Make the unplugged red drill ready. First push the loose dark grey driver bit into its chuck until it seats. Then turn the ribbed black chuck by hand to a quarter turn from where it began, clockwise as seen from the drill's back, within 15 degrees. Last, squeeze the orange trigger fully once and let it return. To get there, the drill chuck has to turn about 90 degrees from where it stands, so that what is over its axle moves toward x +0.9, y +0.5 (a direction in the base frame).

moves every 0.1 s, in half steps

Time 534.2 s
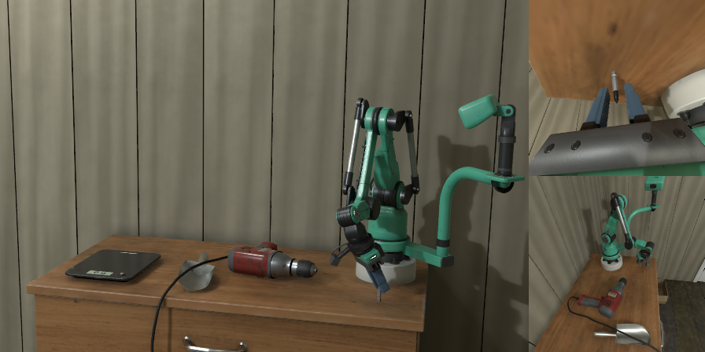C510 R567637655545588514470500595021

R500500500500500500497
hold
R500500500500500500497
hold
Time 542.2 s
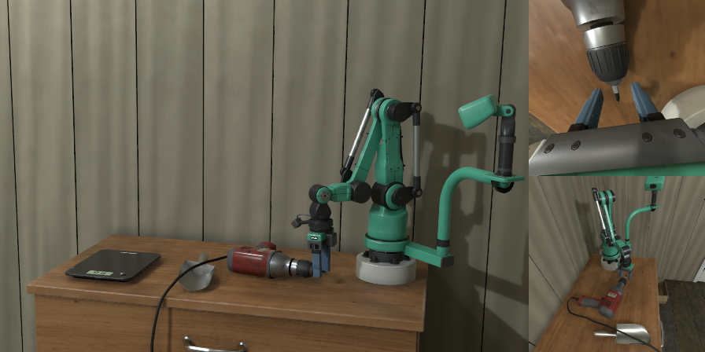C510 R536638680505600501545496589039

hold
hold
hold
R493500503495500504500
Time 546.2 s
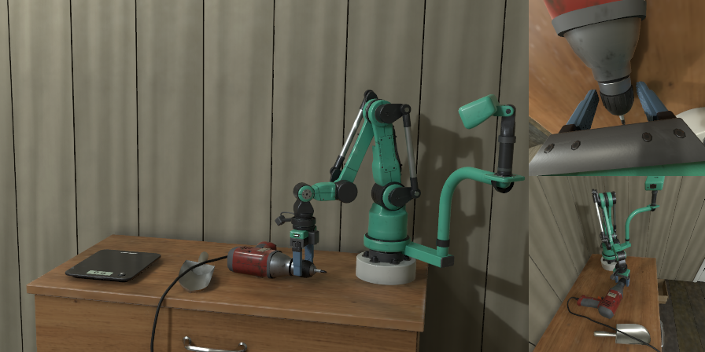C510 R525638685500600496546503589053

R499500498454500524500
R498500496457500521460
R499498498473500514460
R500500500492500506460
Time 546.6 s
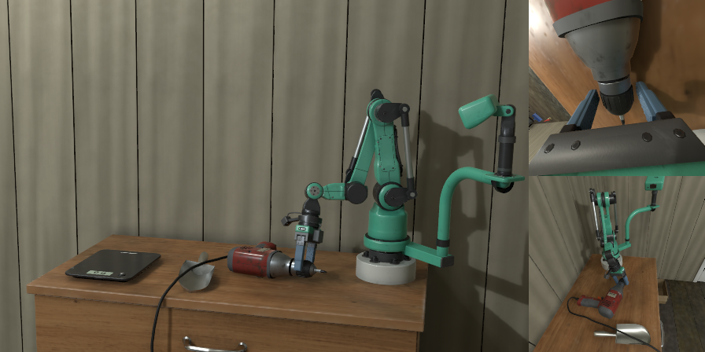C510 R525638685487595472544531584041

R500500500500500500460
R500500500500500500490
R500500500500500500490
R500500500503500497490
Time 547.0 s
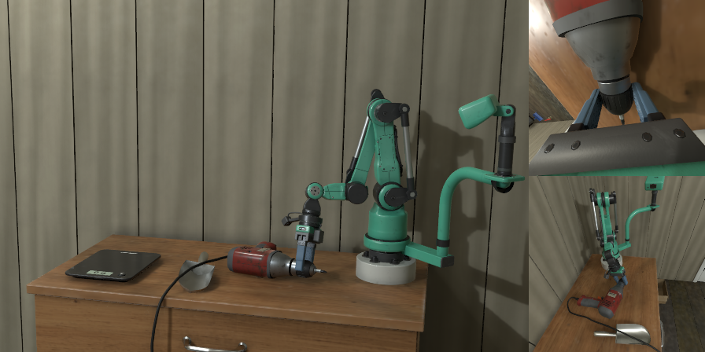C510 R525638685488595472544531585040

R500502500519500489500
R501502502538500482500
R501502502546500476500
R502500504548498475500
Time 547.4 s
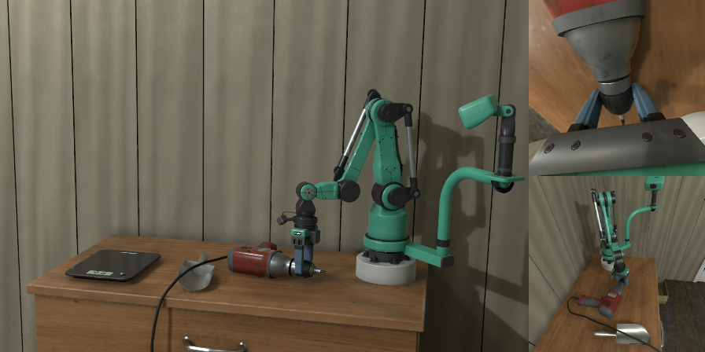C510 R525638685501600498546501589040

R502500504546498476500
R501502502548498475500
R499500503546498476500
R501500502543498477500
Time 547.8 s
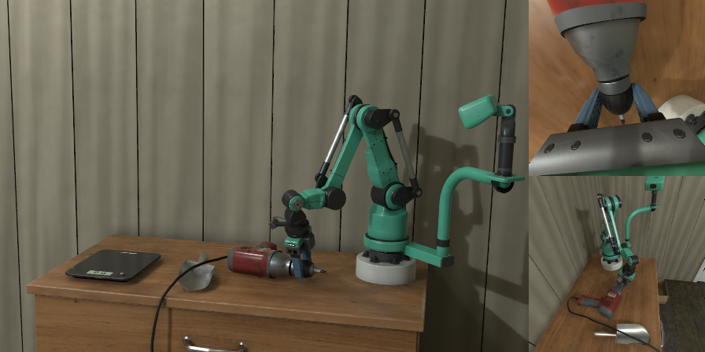C510 R525638686518593532542463583040

R501500502527498486500
R500502500511498495513
hold
hold
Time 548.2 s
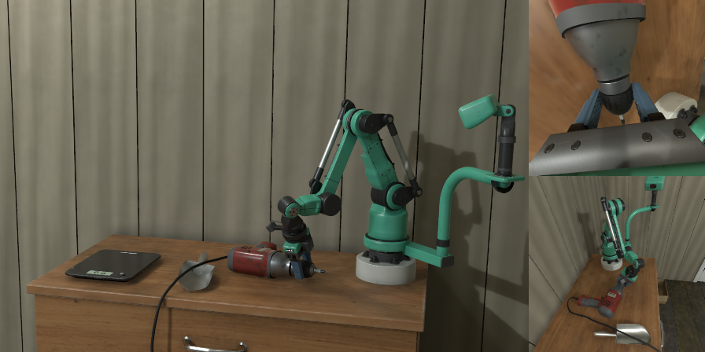C510 R526638686522589540540454579041

hold
R500500500
R500500500500500500500
hold
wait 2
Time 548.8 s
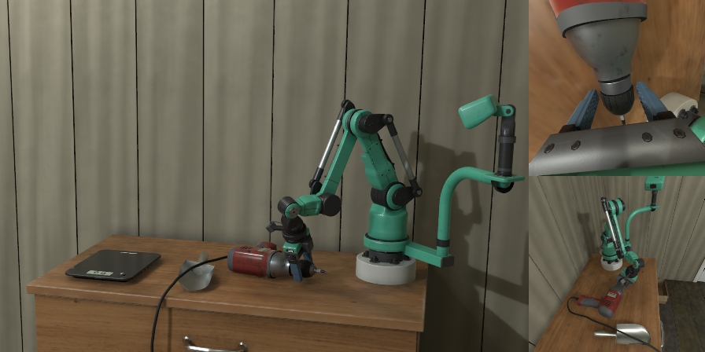C510 R525638686522589540540454579053

R495480493
R490458487498504501503
R479444496497518508500
R469438513494538516507
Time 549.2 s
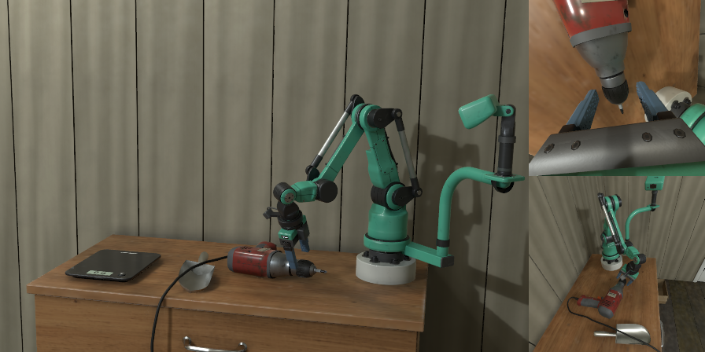C510 R522629685522591536549458576056

R465452539492560521500
R461470562489574524505
R461484571490580526500
R458490570490584526504
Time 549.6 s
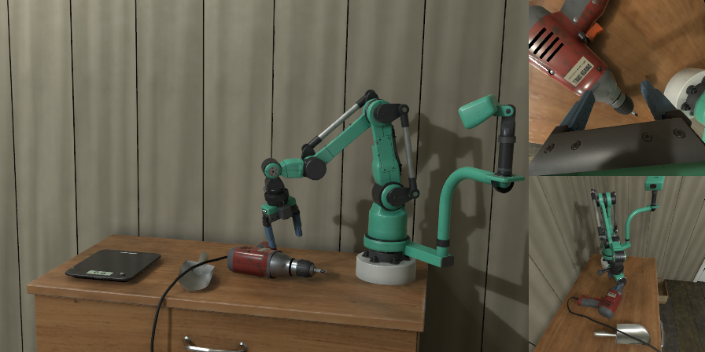C510 R514622698520597517588475540069

R457500566491582524500
R451508564491582524505
R448516561489582524500
R449520559486580523500
